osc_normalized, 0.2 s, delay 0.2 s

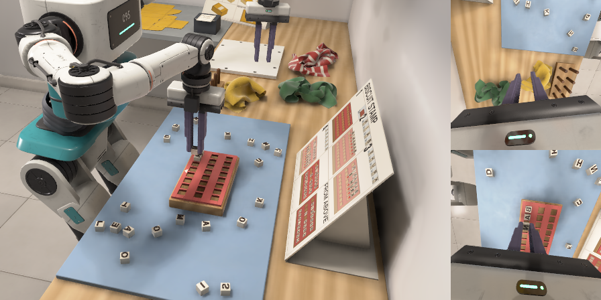R 387 -180 94, 0 1 -100, 100 -3 0, 17. L 502 226 202, 0 0 -100, -97 -23 0, 27. Base. Camera 602 -1035 664, -13 83 -55, 98 19 5

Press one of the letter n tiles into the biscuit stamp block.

[-0.001, -0.001, -0.055, 0.000, 0.000, 0.000, 1.00, 0.000, 0.000, 0.000, 0.000, 0.000, 0.000, 0.58, 0.000, 0.000, 0.000]
